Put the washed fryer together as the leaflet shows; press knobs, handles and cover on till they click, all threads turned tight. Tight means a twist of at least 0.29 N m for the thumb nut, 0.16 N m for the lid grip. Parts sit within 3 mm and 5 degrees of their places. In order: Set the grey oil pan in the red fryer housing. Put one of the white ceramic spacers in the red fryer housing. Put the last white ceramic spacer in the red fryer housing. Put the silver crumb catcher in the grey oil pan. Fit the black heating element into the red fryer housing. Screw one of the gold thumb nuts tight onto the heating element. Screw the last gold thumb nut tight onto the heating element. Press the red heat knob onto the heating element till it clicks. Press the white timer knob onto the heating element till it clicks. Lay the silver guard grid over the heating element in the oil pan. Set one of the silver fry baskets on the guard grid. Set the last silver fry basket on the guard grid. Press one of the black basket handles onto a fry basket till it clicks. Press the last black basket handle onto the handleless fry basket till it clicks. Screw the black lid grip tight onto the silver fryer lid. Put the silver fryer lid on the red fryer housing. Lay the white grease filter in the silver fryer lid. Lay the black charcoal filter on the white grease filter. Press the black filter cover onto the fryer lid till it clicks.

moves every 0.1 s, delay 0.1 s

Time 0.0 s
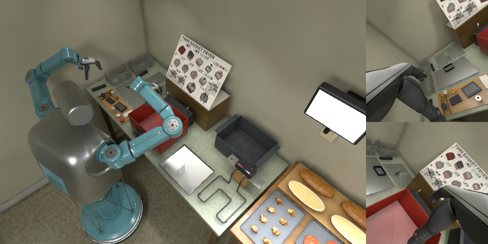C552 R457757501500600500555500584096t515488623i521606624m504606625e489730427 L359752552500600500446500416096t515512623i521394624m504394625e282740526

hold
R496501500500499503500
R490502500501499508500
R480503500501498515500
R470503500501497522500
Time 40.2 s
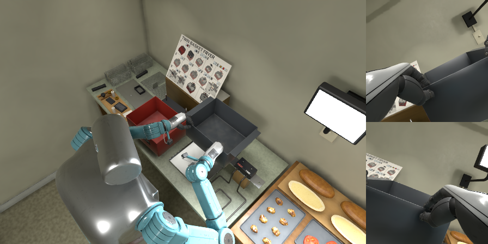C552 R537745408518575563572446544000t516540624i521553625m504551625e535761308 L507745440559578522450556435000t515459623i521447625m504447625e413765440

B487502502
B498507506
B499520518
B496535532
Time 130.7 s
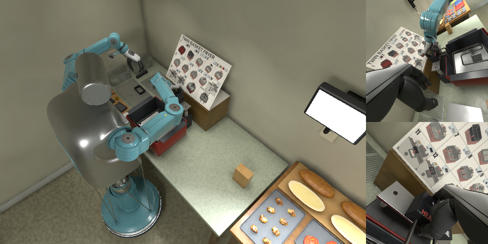C552 R487780525508599490577501563047t507514623i516575625m504577625e488726445 L426749557500600500401500515034t515478625i521429626m504429625e339726545

R499508500e499502499
R499507500e499501499
R500507499e499502500
R500506499e499503499
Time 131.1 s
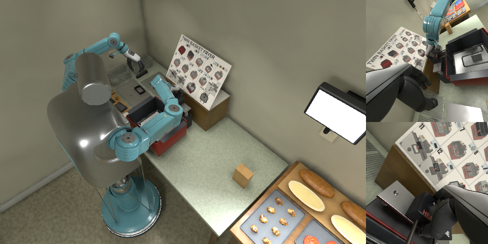C552 R487784525507599490578501563047t506514623i516575625m504577625e488728445 L426749557500600500401500515034t515478625i521429626m504429625e339726545

R499505500e498503499
R499502500e498502500
hold
hold
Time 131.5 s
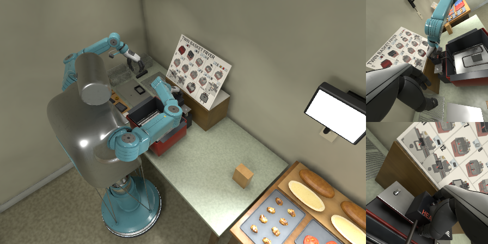C552 R487787525507599490578501563047t506514623i516575625m504577625e487730445 L426749557500600500401500515034t515478625i521429626m504429625e339726545

hold
R499500499500500500500t503530493i503482496m500490497
Rt499500500i500499500m500499500
Rt500499500i499501500m500501500
Rt500499500i499501500m500501500
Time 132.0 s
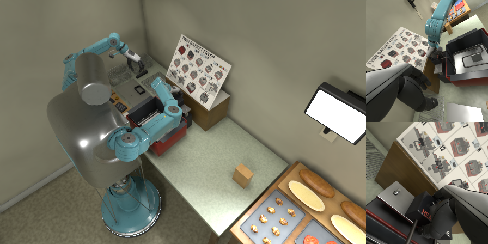C552 R487787525508599490578500563050t506512623i517576625m504578625e487730445 L426749557500600500401500515034t515478625i521429626m504429625e339726545

Rt500499500i499502500m500502500
Rt500498500i499502500m500502500
Rt504492500i501508500m500507500
Rt507496500i503507500m500506500
Rt507500501i503504500m500503500
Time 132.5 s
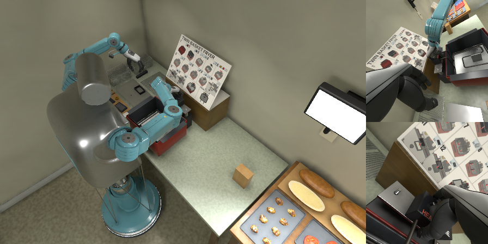C552 R487787525507599490578501563057t506509623i516580625m504582625e487730445 L426749557500600500401500515034t515478625i521429626m504429625e339726545

Rt505503501i504500500m500498500
Rt503503501
Rt502502500
R501499500
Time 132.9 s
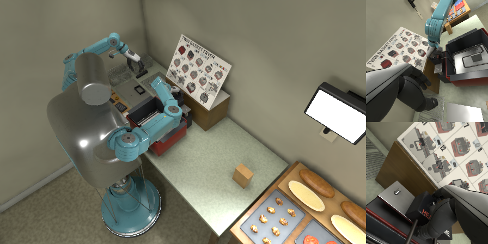C552 R487787525507599490578501563060t514509624i521584625m504583625e487730445 L426749557500600500401500515034t515478625i521429626m504429625e339726545

R501496500t501501500
R500488500
R500478500e505486501
R500468500
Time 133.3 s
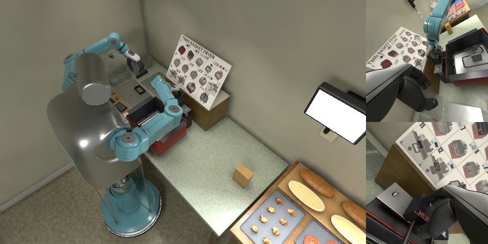C552 R487783525507599490578501563059t515510624i521584625m504583625e487729445 L426749557500600500401500515034t515478625i521429626m504429625e339726545

R500460500
R500466500
R500483500
hold
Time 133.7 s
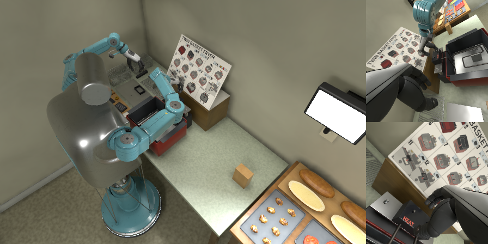C552 R487769525507599490578500563059t515510624i521584625m504583625e490721445 L426749557500600500401500515034t515478625i521429626m504429625e339726545

hold
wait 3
R500501501
hold
hold
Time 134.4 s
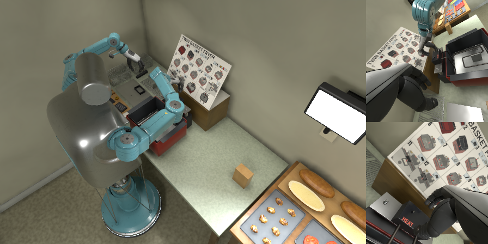C552 R487770525507599490578501563059t515510624i521584625m504583625e490721445 L426749557500600500401500515034t515478625i521429626m504429625e339726545

hold
R503495493500498501500 L496504501500495501500t501504500i500496500m500496501
R507490485501496501500 L491508503500490501500
R513483473501494501500 L484514504500483500500
R517479463501492501500e537490464 L479520505500477500500m500499500
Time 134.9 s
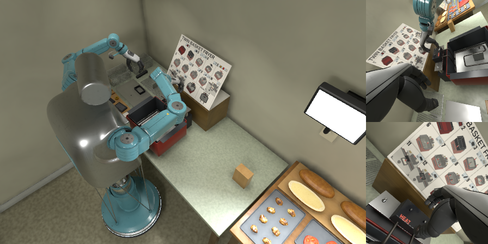C552 R489768523507599491576501565058t515510624i521584625m504583625e494721442 L424751558499600500400499508039t515480625i521426626m504426626e336725544

R521478457501491501500 L476525506500474500500
R522481454500490501500 L475528507501473500500
R523486453500489501500 L475531506501472500500
R523488452501489501500 L475532506500472500500
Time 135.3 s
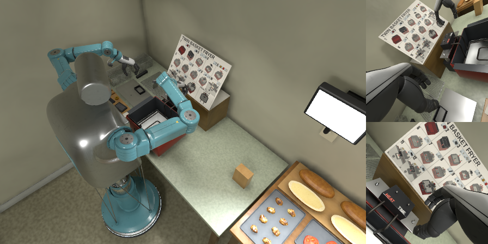C552 R497759505507600493567500575058t515510624i521584625m504583625e509718424 L415761560499600500404500472041t515482625i521425626m504425626e321712538

R523491451500489502500e523496439 L475533506500473500500
R523491451500489502500e517494438 L475533506500473500500
R524491452500489502500e511495437 L475533507500472499500
R523492452500489501500e505496438 L475532507500471499500
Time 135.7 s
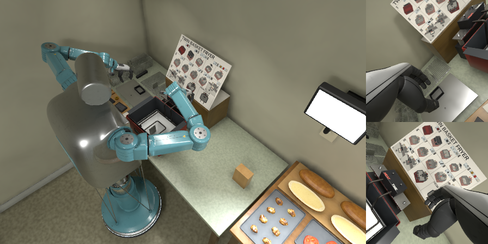C552 R506755485506600496553500585058t515510624i521584625m504583625e518716399 L404775563499600500423499437041t515482625i521425626m504425626e318702535

R523492452500489501500e500494437 L475532507500472500500
R523492452500489502500 L475533507501472500500
R524491452501489502500 L475534507501472500500
R524492452500489502500 L475534507500472500500
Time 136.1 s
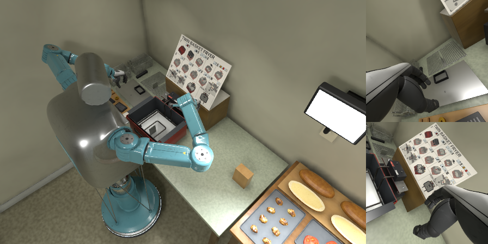C552 R516751465505600498539500592058t515510624i521584625m504583625e519714372 L393789566500600500454500411041t515482625i521425626m504425626e318706536

R523491452500489502500 L475536507500472500500
R523492452500489501500 L475538507500472501500
R524493452500489501500 L475540507500472501500
R524494452500489502500 L477539506501475500500
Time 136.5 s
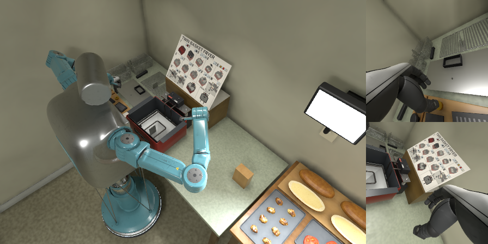C552 R525747444503600500523500597058t515510624i521584625m504583625e511711350 L382805569500600500494500400041t515482625i521425626m504425626e320717536

R524499452500489502500 L486525503501484500500
R523504452499489501500 L495509501
R523508452499489501500
R521509456500489501500
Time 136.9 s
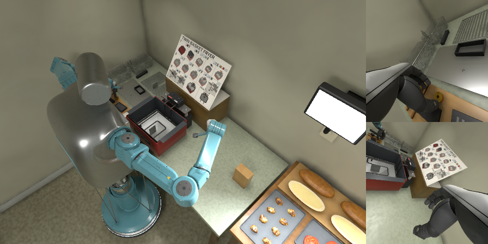C552 R535747423501600500508500600058t515510624i521584625m504583625e502708337 L376815570500600500518500402041t515482625i521425626m504425626e321726536

R513506473500493501500 L500500500
R505502491
hold
hold
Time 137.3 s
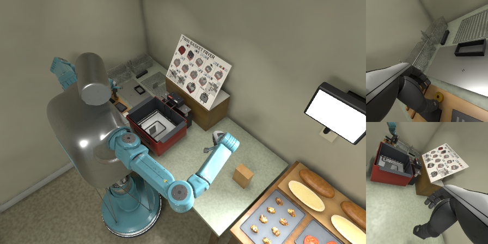C552 R541749411499600501498499600058t515510624i521584625m504583625e499707333 L376815570500600501518501402041t515482625i521425626m504425626e321726536

L500504500
L501509500
L501517499499501500500
L501522499
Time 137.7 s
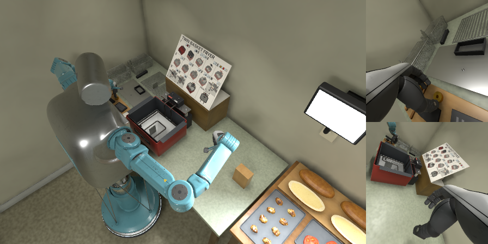C552 R541749411500600501498499600058t515510624i521584625m504583625e499707334 L376817571499600501518501402041t515482625i521425626m504425626e322727536

L500521500
L500517500
L500510500
hold
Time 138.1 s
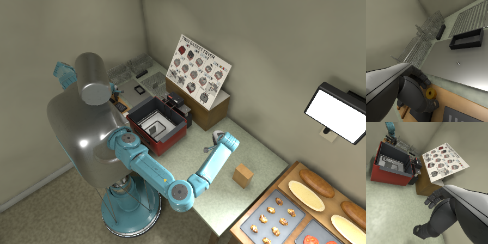C552 R541749411500600500498500600058t515510624i521584625m504583625e499707334 L376826570500600500517500401041t515482625i521425626m504425626e323733534

hold
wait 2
Lt500496500i500503500m500504500
Lt500490500i500509500m500509500
Lt500487500i500513500m500513500
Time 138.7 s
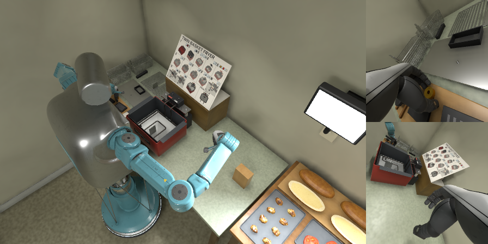C552 R541749411500600500498500600058t515510624i521584625m504583625e499707334 L376826570500600500517500401038t516480625i521427626m504427626e324734534

Lt500496499i500503499m500502499
Lt500489497i500507498m500504498
Lt501483495i499510497m500505498
Lt502480494i499513496m500507498
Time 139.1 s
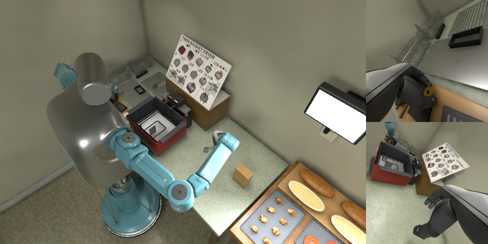C552 R541749411500600500498500600058t515510624i521584625m504583625e499707334 L376826570499600500517500401021t515471624i521434625m504434625e324734534

L500498500
L500495500i499513496m501507497
L500487500
L500479500t501488497i499509498m501505499
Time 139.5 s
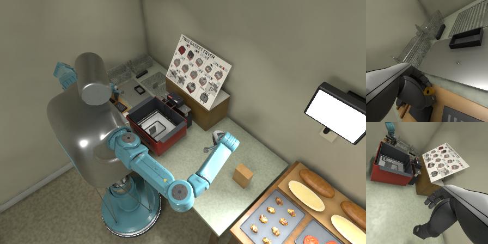C552 R541749411500600500498500600058t515510624i521584625m504583625e499707334 L376825570500600500517500401019t516469624i521436625m504435625e323733534

L500473501
L500473500
L500483500t500486496i500509497m500506498
Lt501484495i500510497
